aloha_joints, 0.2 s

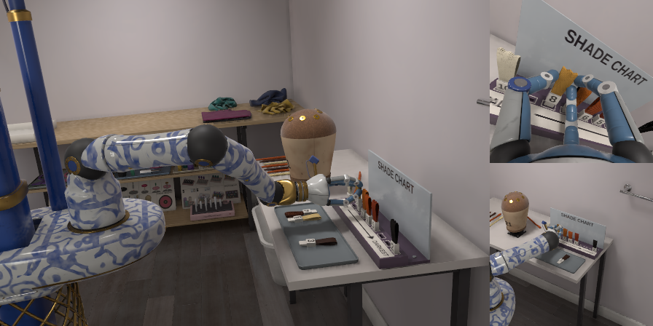R joints 37 79 49 95 -11 -64 45, 781 -39 106, 99 -12 -5, -12 -99 -1, 21, tips 0 -31 147, 10 8 147, -11 6 147. Torso joints 465. Camera 229 -1185 578, 19 94 -29, 97 -22 -8
[0.641, 1.382, 0.862, 1.655, -0.185, -1.110, 0.793, 0.15, 0.000, -0.031, 0.147, 0.010, 0.008, 0.147, -0.011, 0.006, 0.147, 0.465]

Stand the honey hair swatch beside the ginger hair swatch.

[0.636, 1.397, 0.856, 1.643, -0.195, -1.115, 0.798, 0.04, 0.000, -0.026, 0.146, 0.011, 0.006, 0.147, -0.010, 0.003, 0.147, 0.465]
